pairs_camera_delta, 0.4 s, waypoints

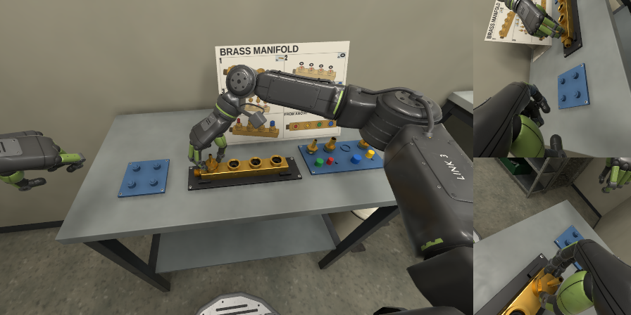R -70 11 531, 1 68 74, -91 31 -27, 25, tips 15 26 124, 24 66 126, 6 66 125, -10 40 60, -21 40 54. L -367 39 404, -23 41 88, -80 44 -41, 22, tips 17 -21 106, 17 -73 107, 6 -43 74, -10 -40 66, -21 -39 60. Base. Head -7 47. Camera 1346, 0 -68 -74

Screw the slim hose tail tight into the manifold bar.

R: position x=+1 y=-1 z=+1 rotation rx=-0.1 ry=+26.1 rz=+28.4 grip=-15 thumb thumb_x=+1 thumb_y=+12 thumb_z=-3 index index_x=-1 index_y=-9 index_z=-2 middle middle_x=+0 middle_y=-8 middle_z=-2 ring ring_x=+0 ring_y=+1 ring_z=-3 little little_x=+0 little_y=+1 little_z=-3 | L: position x=+0 y=+0 z=+0 rotation rx=+0.0 ry=+0.0 rz=+0.0 grip=+1 thumb thumb_x=+0 thumb_y=+0 thumb_z=+0 index index_x=+0 index_y=+0 index_z=+0 middle middle_x=+0 middle_y=+0 middle_z=-1 ring ring_x=+0 ring_y=+0 ring_z=+0 little little_x=+0 little_y=+0 little_z=+0 | base forward=+0 left=+0 turn_left=+0.0 | head pan=-0.1 tilt=+0.0
